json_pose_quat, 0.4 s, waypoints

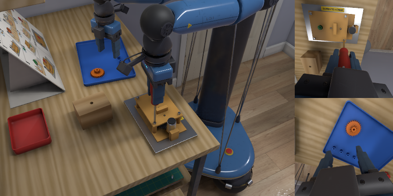R 300 -399 109, 0 0 -100, -24 -97 0, 60. L 528 -145 181, 0 0 -100, 77 64 0, 27. Base. Camera 1046 14 723, -66 -23 -72, -34 94 0
{"right": {"position": [0.300, -0.399, 0.109], "rotation": [0.001, -0.993, 0.119, 0.001], "gripper": 0.060}, "left": {"position": [0.528, -0.145, 0.181], "rotation": [0.002, -0.425, -0.905, -0.002], "gripper": 0.027}, "base": [0.000, 0.000, 0.000]}

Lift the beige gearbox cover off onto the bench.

{"left": {"position": [0.529, -0.147, 0.186], "rotation": [0.000, -0.503, -0.864, 0.001], "gripper": 0.000}}
